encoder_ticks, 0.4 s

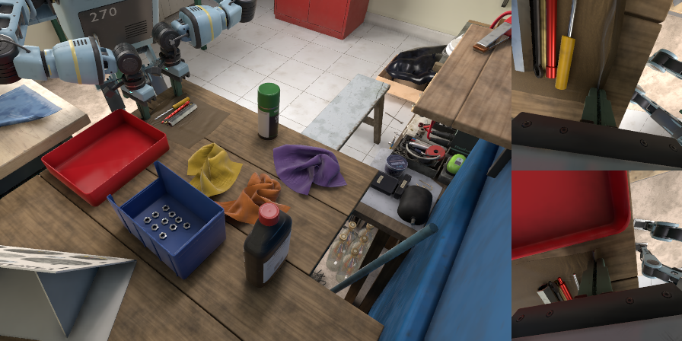R joints 109 29 -101 108 -101 79 -26, 440 -95 13, 0 0 -100, -96 -29 0, 3. L joints 100 24 -92 115 72 -89 18, 388 53 13, 0 0 -100, -96 -29 0, 3. Torso joints 402. Base. Camera 1390 -309 750, -54 38 -75, 58 81 -1
3293,2376,903,3281,900,2943,1755,3,3182,2323,1004,3352,2868,1041,2251,3,402,0,0,2048

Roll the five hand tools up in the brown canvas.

3291,2372,903,3267,900,2940,1747,5,3181,2327,1004,3343,2866,1045,2240,5,401,0,0,2048
